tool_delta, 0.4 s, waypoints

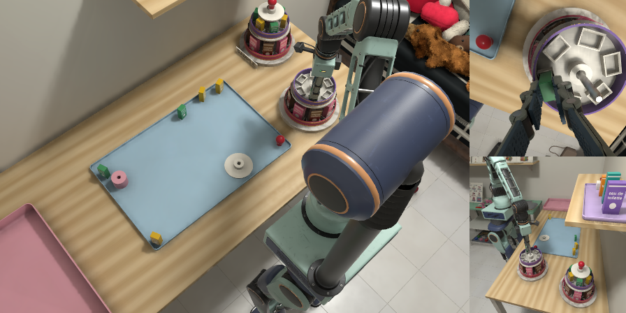R 286 1204 926, 0 100 0, 15 0 99, 18. Base. Camera 1374, 2 87 49, 100 -2 0

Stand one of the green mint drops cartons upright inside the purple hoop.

R500500503500500500499
